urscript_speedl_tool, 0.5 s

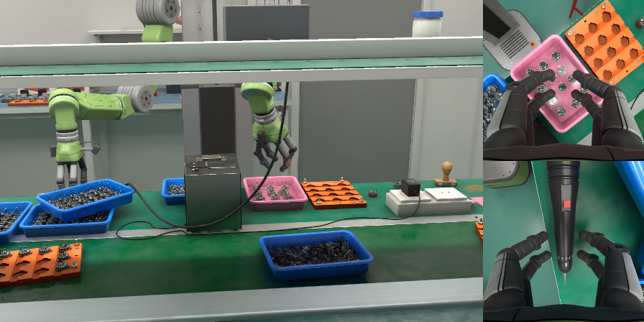R -499 501 1472, 1 100 0, 1 0 -100, 46, tips 18 -31 146, 18 31 146, -18 31 146, -18 -30 146. L 99 414 1435, 24 91 34, 81 0 -58, 27, tips 18 22 147, 18 -21 147, -18 -21 147, -18 21 147. Base. Camera 525, 0 27 96, 100 1 0

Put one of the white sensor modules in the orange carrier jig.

speedl(in_tool([0.000, -0.022, -0.131, 0.00, 0.00, 0.00]), a=5) # right
rq_move(160) # right
set_thumb([0.000, 0.000, 0.000]) # right
set_index([0.000, 0.000, 0.000]) # right
set_middle([0.000, 0.000, 0.000]) # right
set_ring([0.000, 0.000, 0.000]) # right
speedl(in_tool([-0.042, -0.002, 0.082, 0.00, 0.00, 0.00]), a=5) # left
rq_move(200) # left
set_thumb([0.000, 0.000, 0.000]) # left
set_index([0.000, 0.000, 0.000]) # left
set_middle([0.000, 0.000, 0.000]) # left
set_ring([0.000, 0.000, 0.000]) # left
set_base([0.000, 0.000, 0.000])
